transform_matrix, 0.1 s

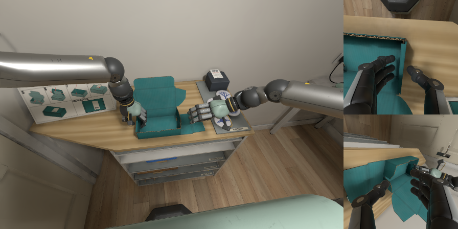R 492 -169 129, 15 80 -58, -26 60 75, 47, tips 0 -35 145, 23 29 147, 0 30 147, -23 30 147. L 557 101 63, 4 -7 -100, 2 100 -7, 26, tips 0 23 145, 23 -21 147, 0 -21 147, -23 -22 147. Base. Head -8 50. Camera 131 -12 609, 63 -9 -77, -14 -99 0
right matrix: -0.953 -0.261 0.151 0.492 -0.039 0.603 0.797 -0.169 -0.300 0.754 -0.585 0.129; gripper: 0.047; thumb: 0.000 -0.035 0.145; index: 0.023 0.029 0.147; middle: 0.000 0.030 0.147; ring: -0.023 0.030 0.147
left matrix: -0.999 0.018 0.037 0.557 0.016 0.997 -0.074 0.101 -0.038 -0.073 -0.997 0.063; gripper: 0.026; thumb: 0.000 0.023 0.145; index: 0.023 -0.021 0.147; middle: 0.000 -0.021 0.147; ring: -0.023 -0.022 0.147
base: 0.000 0.000 0.000
head: -0.141 0.871

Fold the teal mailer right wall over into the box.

right matrix: -0.978 -0.162 0.130 0.511 -0.010 0.663 0.749 -0.199 -0.207 0.731 -0.650 0.114; gripper: 0.045; thumb: 0.000 -0.034 0.145; index: 0.023 0.028 0.146; middle: 0.000 0.028 0.146; ring: -0.023 0.028 0.146
left matrix: -0.999 0.018 0.036 0.558 0.016 0.997 -0.074 0.101 -0.038 -0.073 -0.997 0.062
head: -0.140 0.871
